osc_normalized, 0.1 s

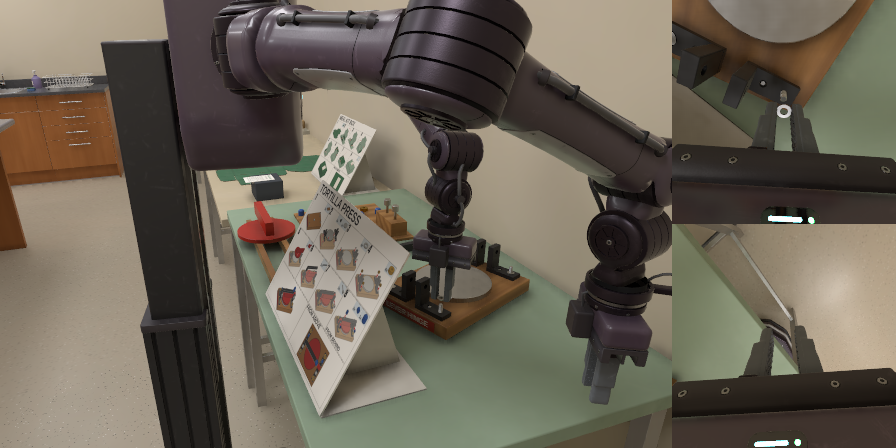R 463 -422 968, -1 0 -100, -34 -94 0, 22. L 396 -63 910, 0 0 -100, 80 -61 0, 14. Base. Camera 64 -868 1396, 14 92 -37, 99 -16 -2

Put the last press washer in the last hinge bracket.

[0.000, 0.000, 0.000, 0.000, 0.000, 0.000, 0.60, -0.001, 0.004, 0.000, 0.000, 0.000, 0.000, 0.83, 0.000, 0.000, 0.000]
